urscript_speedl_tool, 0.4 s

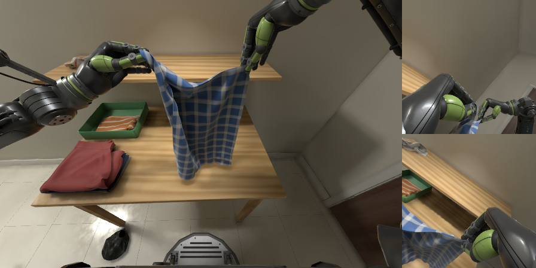R 113 121 360, -19 98 4, -18 -8 98, 0, tips 16 34 124, 22 47 124, 4 45 125, -12 47 122, -28 49 109. L -123 86 315, 99 -13 -8, -2 36 -93, 0, tips 15 -42 125, 17 -51 126, 4 -46 125, -13 -47 122, -27 -49 110. Base. Head 0 46. Camera 604, 0 72 70, 100 0 0

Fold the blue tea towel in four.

speedl(in_tool([0.000, 0.001, 0.000, 0.00, 0.00, 0.00]), a=5) # right
rq_move(255) # right
set_thumb([0.000, 0.000, 0.000]) # right
set_index([0.000, 0.000, 0.000]) # right
set_middle([0.000, 0.000, 0.000]) # right
set_ring([0.000, 0.000, 0.000]) # right
set_little([0.000, 0.000, 0.000]) # right
speedl(in_tool([0.002, 0.001, -0.001, -0.09, -0.25, 0.60]), a=5) # left
rq_move(255) # left
set_thumb([0.000, 0.000, 0.000]) # left
set_index([0.000, 0.000, 0.000]) # left
set_middle([0.000, 0.000, 0.000]) # left
set_ring([0.000, 0.000, 0.000]) # left
set_little([0.000, 0.000, 0.000]) # left
set_base([0.000, 0.000, 0.000])
set_head([0.00, 0.00])
